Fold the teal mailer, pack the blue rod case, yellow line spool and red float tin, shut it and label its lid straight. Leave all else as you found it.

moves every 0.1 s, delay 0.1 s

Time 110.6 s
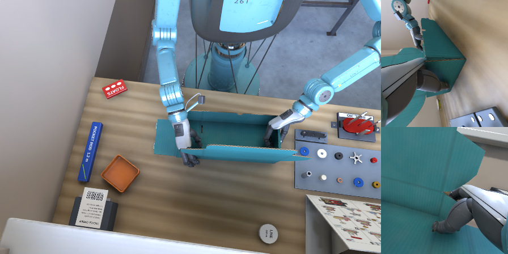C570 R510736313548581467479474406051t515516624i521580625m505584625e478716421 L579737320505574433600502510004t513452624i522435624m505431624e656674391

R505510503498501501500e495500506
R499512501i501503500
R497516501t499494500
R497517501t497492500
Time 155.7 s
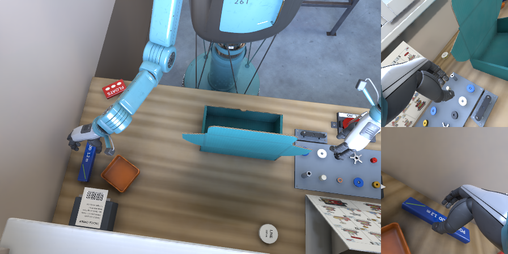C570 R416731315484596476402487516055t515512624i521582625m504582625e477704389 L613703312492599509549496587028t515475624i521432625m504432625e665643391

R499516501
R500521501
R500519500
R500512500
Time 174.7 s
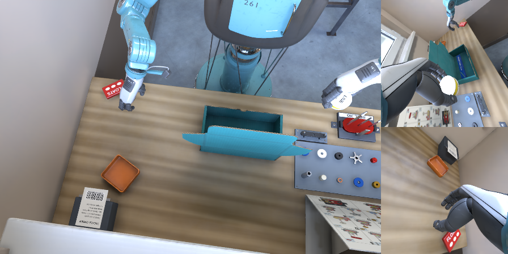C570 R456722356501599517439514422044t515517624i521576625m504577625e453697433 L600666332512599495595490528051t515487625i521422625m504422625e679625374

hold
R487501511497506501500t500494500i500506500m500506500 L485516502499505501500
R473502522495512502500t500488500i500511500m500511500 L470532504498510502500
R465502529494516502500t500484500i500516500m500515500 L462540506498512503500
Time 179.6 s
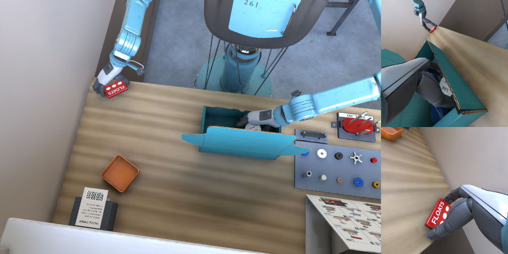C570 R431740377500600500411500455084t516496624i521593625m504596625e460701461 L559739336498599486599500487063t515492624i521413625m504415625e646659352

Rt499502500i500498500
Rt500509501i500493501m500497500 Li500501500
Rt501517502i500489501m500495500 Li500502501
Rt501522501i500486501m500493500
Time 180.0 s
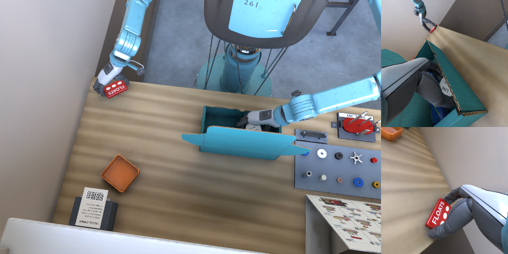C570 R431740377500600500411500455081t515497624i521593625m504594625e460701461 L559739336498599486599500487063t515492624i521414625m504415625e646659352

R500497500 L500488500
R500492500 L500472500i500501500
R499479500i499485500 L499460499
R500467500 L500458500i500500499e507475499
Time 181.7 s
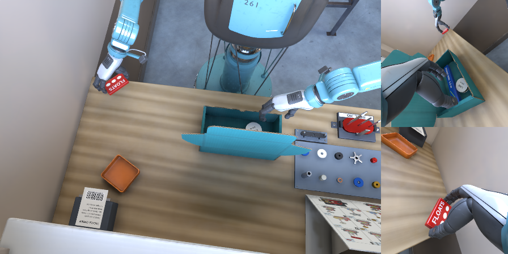C570 R435728375500600500422500437080t515498624i521592625m504594625e455697462 L574710337493599487600507504062t515492624i521415625m504415625e665644359

R519496493500481500500 L549489506502486506500
R520495493500481500500 L550489506502485506500
R520494493501481499500 L550489505501485505500
R521495492501481499500 L549489505501485505500
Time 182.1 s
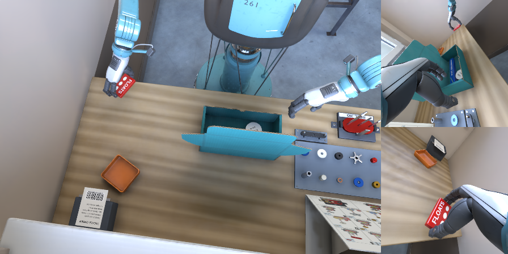C570 R443726372500600500442500418080t515498624i521592625m504594625e452693464 L594705340487598487595516525062t515492624i521415625m504415625e685644378

R521495492500481499500 L549489506502485506500
R522495492500481500500 L547490506502485506500
R522494492500481500500 L543491505502486506500
R523494491500481499500 L526495503501491504500
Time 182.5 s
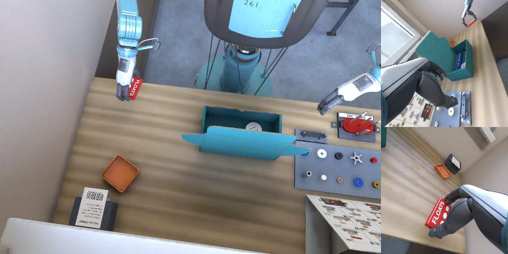C570 R452724369500600501467501406080t515498624i521592625m504594625e448689463 L614700342482597485586523545062t515492624i521415625m504415625e696644403

R523495491500481499500 L510498500
R523495491500481499500
R524494491500481499500
R525494491500481499500
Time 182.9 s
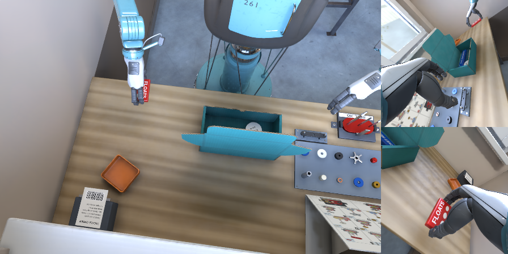C570 R462721366500600501494501400080t515498624i521592625m504594625e444685459 L619699343480597485583525550062t515492624i521415625m504415625e698644411

R525494491500481500500t502521501
R525494490500481500500
R526494490500481499500
R527494490500481499500
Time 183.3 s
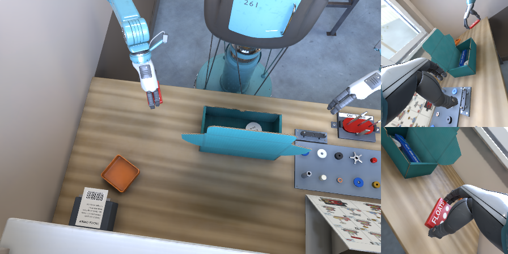C570 R472719362500600502522502402080t516498624i521592625m504594625e441682452 L619699343480597485583525550062t515492624i521415625m504415625e698644411

R528494490500481499500
R529494490500481499500
R529493489500481499500
R530493489500481499500
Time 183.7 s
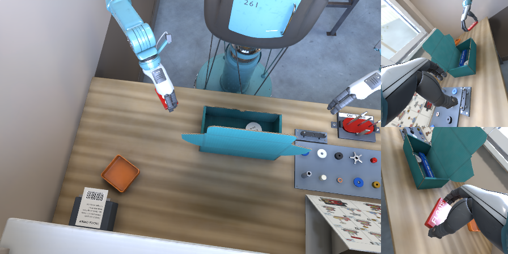C570 R483717358500600502545501411080t516498624i521592625m504594625e441683442 L619699343480597485583525550062t515492624i521415625m504415625e698644411

R531493488500482499500
R533493488499482499500
R533493488499481500500
R535494488500481500500t500521501
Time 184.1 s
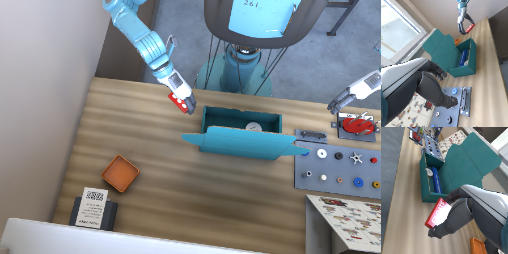C570 R498714353501600501570501428080t516498624i521592625m504594625e445687428 L619699343480597485583525550062t515492624i521415625m504415625e698644411

R536494487500481500500
R537493487499481499500
R539493488499481499500
R541494488500481499500
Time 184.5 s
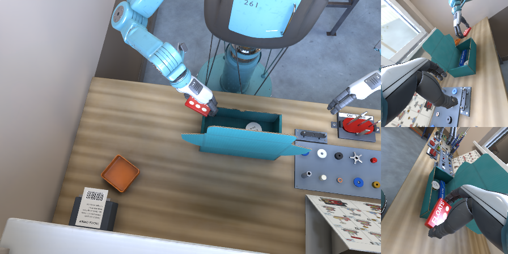C570 R513711347500600501587500450080t516498624i521592625m504594625e453690413 L619699343480597485583525550062t515492624i521415625m504415625e698644411

R542495487500481500500
R543497487499482500500
R541500488499483500500
R527509493500488500500
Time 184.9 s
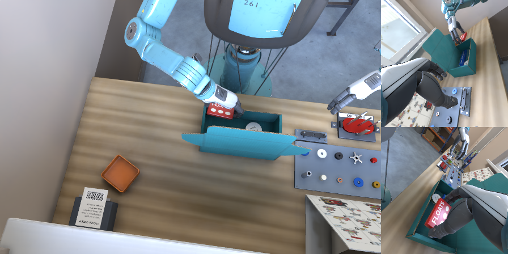C570 R531709342500600500597500476080t516498624i521592625m504594625e464690398 L619699343480597485583525550062t515492624i521415625m504415625e698644411

R512517497500494499500
R502514499499498499500
R500506500
hold
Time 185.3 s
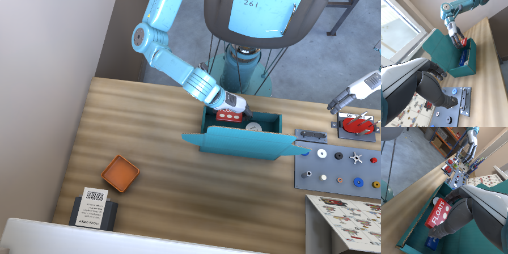C570 R536714341501600500599499484080t516498624i521592625m504594625e470690394 L619699343480597485583525550062t515492624i521415625m504415625e698644411

hold
hold
R500517500
R501534499
R500542499
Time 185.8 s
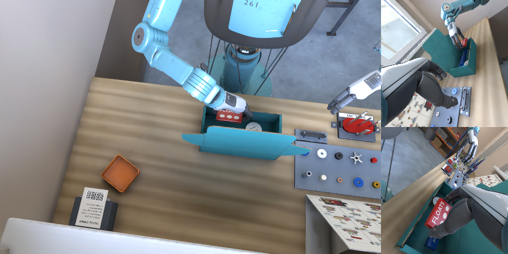C570 R536717341501600500599499484080t516498624i521592625m504594625e470691395 L619699343480597485583525550062t515492624i521415625m504415625e698644411

R500540500
R500534500t499521501
R500527498
R499519496
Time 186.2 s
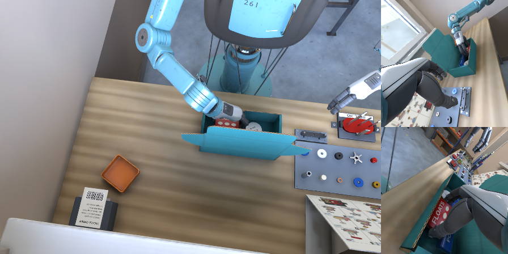C570 R536733341501600500599499484080t516498624i521592625m504594625e472696399 L619699343480597485583525550062t515492624i521415625m504415625e698644411

R499514496
R500508497
hold
hold
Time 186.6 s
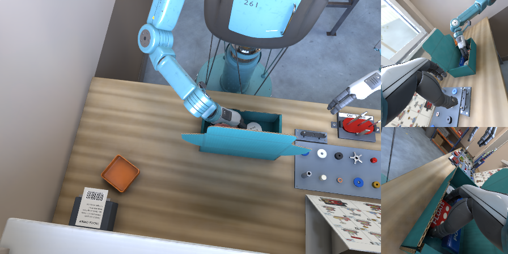C570 R536739339501600500599499484080t514498624i521592625m504594625e474698400 L619699343480597485583525550062t515492624i521415625m504415625e698644411

hold
R500500500t501511501i500493501m500497500 L486506501504493501500t500494500i500506500m500506500
R500497500t500501500i500500501m500500501 L473511502506487503500t500489500i500512500m500511500
R499483500t500499500i500501500m500501500 L465512502507485505500t500488500i500512500m500512500
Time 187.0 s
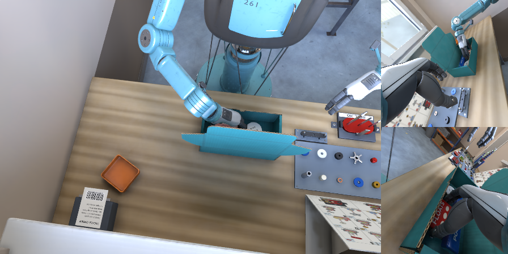C570 R536739339501600500599499484081t515498624i521593625m504594625e474697400 L615701343480597487579524556055t515489624i521419625m504418626e697644409

R499467500t500498500i500501500m500501500 L464512502507485505500t500489500i500512500m500512500
R500454500501501500500t500498500i500501499m500502499 L463513503507484505500t500490500i500505500m500505500
R498448499502502499500t500498500i500502500m500503500 L460513502506484505500t500492500i500504500m500506500
R487451496504505496500t500493499i500509500m500509500 L459513501506483506500t500497500i500504500
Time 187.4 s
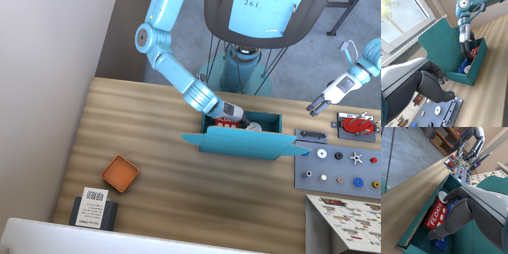C570 R536725339501600500599499483085t515495624i521595625m504596625e472694397 L600707344476597492564522574029t515475625i521431625m504431626e693646395

R472460494508510492500m500510500 L458514501507483506500i500501500m500502500e470521453
R459469495510512490500i500507499 L458514502507483506500t500494498i500505499m500503499e464523454
R451475497510513490500 L459514502507483505500t500499500i500501500m500501500
R448477500510513490500t501499500 L460514502507483505500t500494499i500503499m500503499
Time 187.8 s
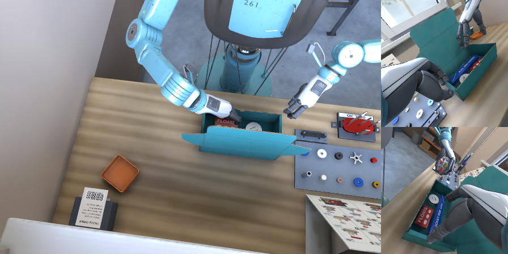C570 R526710338511599509596492472096t514488623i521604625m504606625e466689396 L584712345470595495546519587023t515472624i521434625m504434625e681654375

R449475503510513491500 L460515502507483505500t500502501i500499501m500499500
R450474505510513491500 L464518503507484505500m500499500
R450473505511513492500 L470521503506485505500e461528486
R451474500511513492500 L481524502504489503500t500501500e474522494
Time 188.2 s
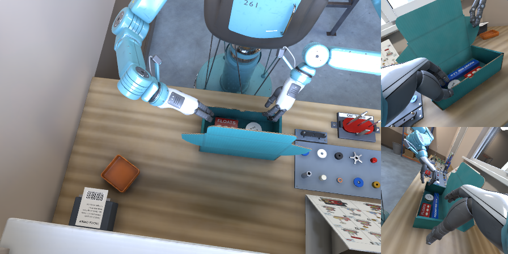C570 R503698339529594520585484450096t515487623i521606624m504607625e455685402 L566719346464593497519511598022t515471624i521435626m504435625e663667362

R454475493511514492500 L492525500e488516501
R466482479511514493500 L500519500
R481492463511514494500
R496502451511515495500
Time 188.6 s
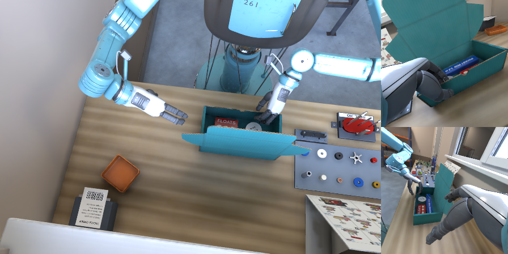C570 R486688334544586527572485432096t515487623i521606624m504607625e450678402 L563728346462593496512509599022t515472624i521435626m504435625e656675362

R507509447511515496500
R514512448510515497500 L500500500
R516513451510515498500
R514511459508514499500
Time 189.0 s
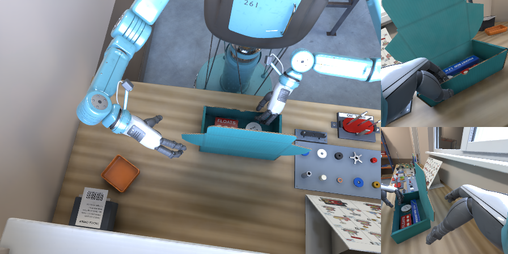C570 R489691315555578530557492418096t515487623i521606624m504607625e460671387 L563728346462593496512509599022t515472624i521435626m504435625e656675362

R511508469506512500500
R507506482504508500500
hold
hold
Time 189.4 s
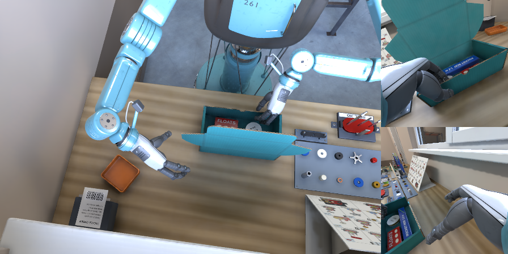C570 R493694302561574529542500409096t515487623i521606624m504607625e469664378 L563728346462593497512509599022t515472624i521435626m504435625e656675362

hold
R504505499t500505501i500492501m500496500 Lt500496500i500505500m500503500
R508511498t500506501i500491501m500495500 Lt500495500i500507500m500505500
R510514498t500506501i500493500m500495500 Lt500495500i500507499
